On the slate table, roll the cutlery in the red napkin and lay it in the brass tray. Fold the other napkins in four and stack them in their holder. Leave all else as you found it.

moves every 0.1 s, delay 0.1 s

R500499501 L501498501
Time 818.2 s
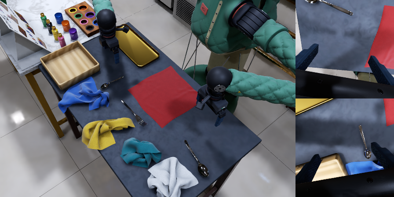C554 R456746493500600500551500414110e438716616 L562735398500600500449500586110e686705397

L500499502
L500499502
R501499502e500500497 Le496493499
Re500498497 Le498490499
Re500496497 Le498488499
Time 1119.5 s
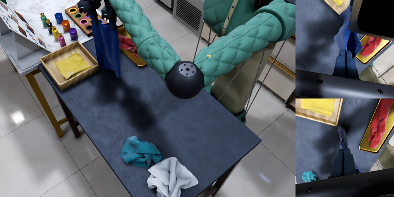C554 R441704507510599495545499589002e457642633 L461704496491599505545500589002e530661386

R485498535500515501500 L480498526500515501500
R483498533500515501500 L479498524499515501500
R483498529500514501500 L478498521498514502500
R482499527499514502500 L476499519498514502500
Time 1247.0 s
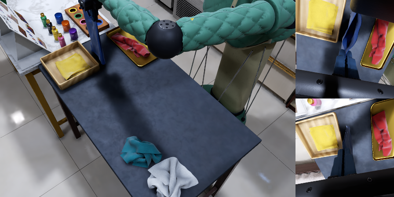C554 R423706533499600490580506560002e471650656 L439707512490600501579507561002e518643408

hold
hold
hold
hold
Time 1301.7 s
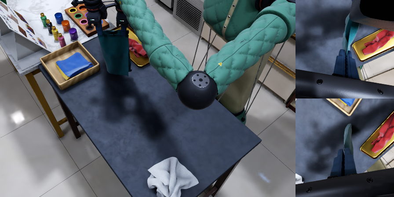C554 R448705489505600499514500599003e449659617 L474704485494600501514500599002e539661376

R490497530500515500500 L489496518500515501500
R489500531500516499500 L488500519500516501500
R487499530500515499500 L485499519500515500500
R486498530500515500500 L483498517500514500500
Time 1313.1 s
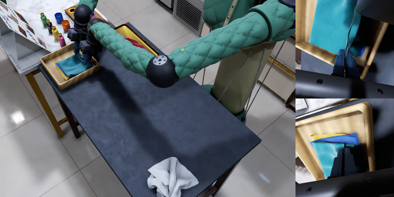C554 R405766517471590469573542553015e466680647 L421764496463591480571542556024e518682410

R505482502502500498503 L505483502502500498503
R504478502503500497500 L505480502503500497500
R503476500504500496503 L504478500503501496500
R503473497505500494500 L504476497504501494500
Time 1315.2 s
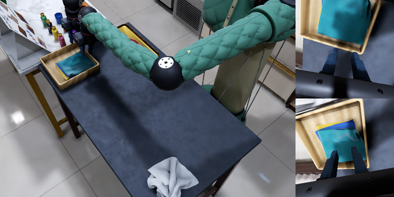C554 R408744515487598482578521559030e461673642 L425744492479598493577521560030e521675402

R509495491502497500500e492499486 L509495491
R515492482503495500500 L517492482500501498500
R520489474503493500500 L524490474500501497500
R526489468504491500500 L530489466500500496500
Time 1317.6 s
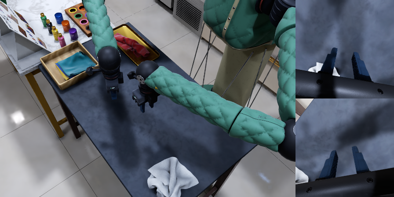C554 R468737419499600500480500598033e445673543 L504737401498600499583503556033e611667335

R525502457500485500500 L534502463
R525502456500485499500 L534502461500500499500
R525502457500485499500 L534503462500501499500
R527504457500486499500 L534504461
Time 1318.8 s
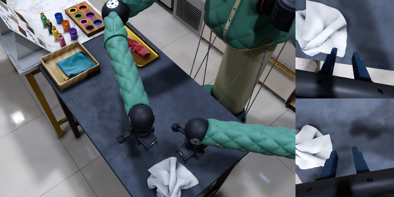C554 R499752365502600500432502574033e472682489 L543753352499600499583501555033e666666335

R517522474498495500500 L520522475499500501500
R512516483 L514515484
R507509490499498500500 L508508491
L503502497
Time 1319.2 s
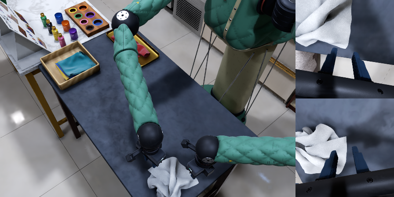C554 R505760356503600498429503570033e480686481 L550760344498600499583502555033e672667337

L501499500
hold
hold
hold
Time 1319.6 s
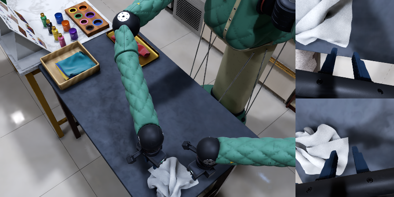C554 R505760355503600498428503570033e480686481 L550761343498600499583503555033e672667337

hold
R500499503 L500498503
L499498504
R500498503
hold
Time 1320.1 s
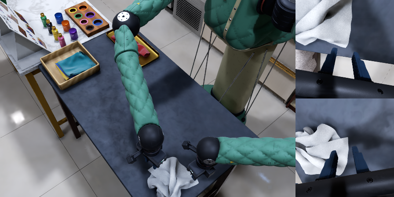C554 R505761356502600498428503570033e480687481 L550761344498600499583503555033e672667337

hold
R500501501500499500500 L501501502
R500504501499497500500 L501504502
R499510502499495499500 L500510502
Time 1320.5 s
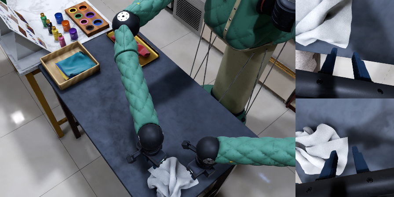C554 R505761356503600498428503569033e480687481 L550761344498600499583503555033e672668337

R499514503499493499500 L499514502e487502497
R498519502499492499500 L499519503e487503497
R499520502499493500500 L499520502e488508498
R499517502500496500500 L500518502e488508498
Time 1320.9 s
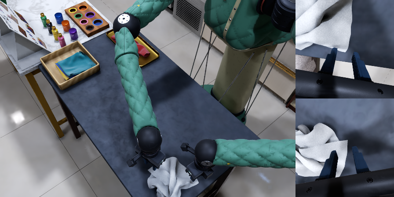C554 R504769356504600497420505560033e481691482 L549769345498600499583503555033e669669336

R501514502500498500500 L501514502e488506498
R501510501 L500509501e492507499
R500506501 L501506502e492505499
R500505501 L501505502e493505499
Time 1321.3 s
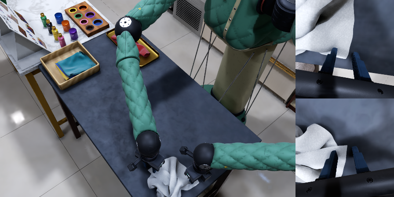C554 R504774356504600497419505559033e483694481 L549774345498600499583502555033e667670336

R501505502 L500504501e493506499
R501502501 L500503501e494505499
L500501501e494503499
Le493503499
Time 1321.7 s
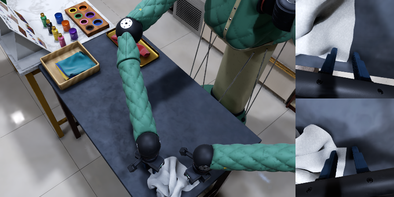C554 R504776356504600497419505559033e483695481 L549777345498600499583503555033e667671336

hold
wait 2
R501500501
R502500501500500500494 L500500501500500500496
R502500500 L499500500
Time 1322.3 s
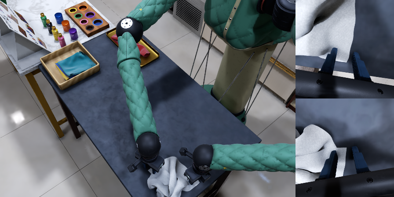C554 R504776356504600497419505559033e483695481 L549777345498600498583503555033e666671336

R503500499499500499490 L499500500500500500493
R503500500 L499500500
R503500501499500499494 L499500501500500500495
R503500500 L499500501
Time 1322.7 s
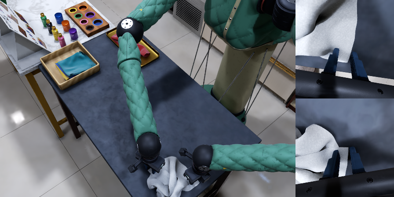C554 R505776356505600497420506559017e484695481 L549777344498600498583503555022e666671336

R503500500499500499497 L499500501500500500497
R503500500 L499500500
R502500501499500499497 L499500500500500500497
R503500500
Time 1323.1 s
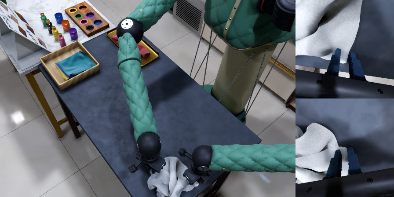C554 R505776355506600496420507559012e484695481 L548777344497600498583503555016e666672336

L499500501
hold
hold
hold
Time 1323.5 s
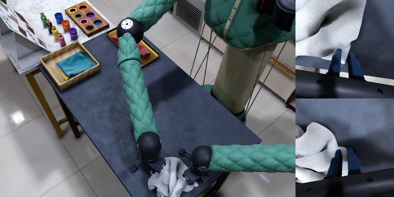C554 R506776355506600495420508559012e484696481 L548777344497600498583503555016e665672336

R502501501501500501500 L499500501500500500497
R502501501501500501497 L499500500500500500492
R502501500 L499500500
R501501501500500500496 L499500500
R501501501 L498500500500500500503
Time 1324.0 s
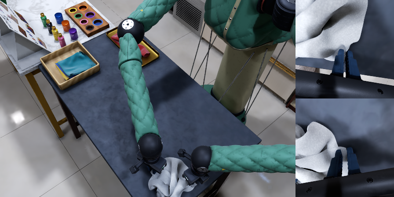C554 R506776354505600496420506559007e485695480 L547777343497600498583503555006e665672336

R501501501500500501495 L498499500500500500495
L498499500
R502501501
R502500501 L499499500
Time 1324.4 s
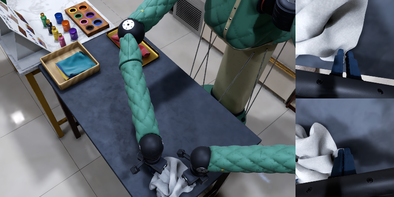C554 R507776354505600497419506559002e485695479 L546777343498600498583503556002e664672335

L499498500
R501499501
hold
hold
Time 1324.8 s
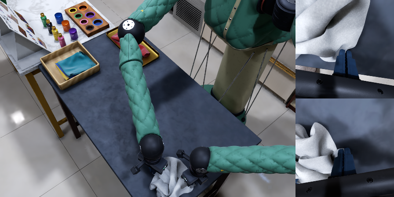C554 R507776354505600497419506559002e485695479 L546777342497600498583503555002e664672335

R500498502
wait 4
R501497501 L500496502
R501495501 L500494502
R501491502 L501491501500500499500
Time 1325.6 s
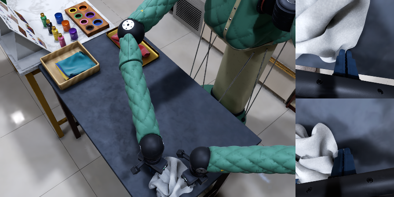C554 R507776354505600497419506559002e485694479 L546776343497600498583503555002e664672335

R500488502501501501500 L501489501501500498500
R500486502 L500486502
R501484502501501501500 L500484502501500499500
R500480503501503502500 L501481503
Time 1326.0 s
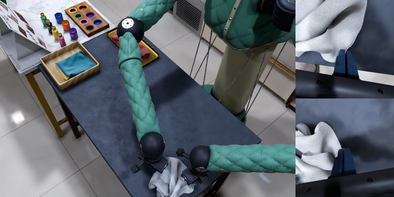C554 R507772354504600498420504560002e484692479 L546771343499600499583501555002e665670335

R500476505502505502500 L500477504
R499476508502506501500 L500476506500499499500e497495499
R499476511501507501500 L499475507e496493498
R498478512501508501500 L499478507
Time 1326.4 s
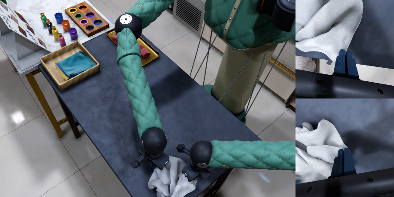C554 R507763356501600500425501566002e481686481 L546763344500600500583500556002e666667335

R499482512501508501500 L499482506500499500500
R499485508501506501500 L500486504
R500492506500504500500 L501491503
R501496503
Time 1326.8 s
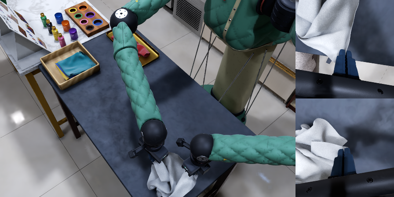C554 R506756360500600500431500573002e478684483 L546756346500600500582500557002e667666336

hold
hold
hold
L500498502
hold
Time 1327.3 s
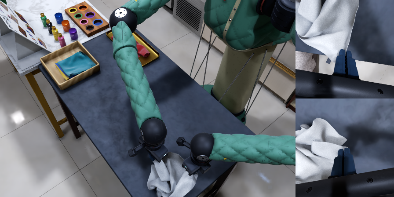C554 R506756360500600500432500573002e477684483 L546756346500600500582500557002e667666335

R501497502
R500495503500502500500 L500495502
R500492504500503500500 L500491502
R499485507500506500500 L500485503
R499479511500509500500 L500480505500499500500
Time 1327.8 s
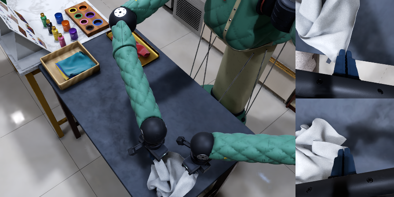C554 R506754361500600500434500575002e476683484 L546754346500600500582500557002e668666336

R498474514500512500500 L500475508
R498472516500513500500 L499472509
R498471517500513500500 L498470509
R498473518501513500500 L498472510
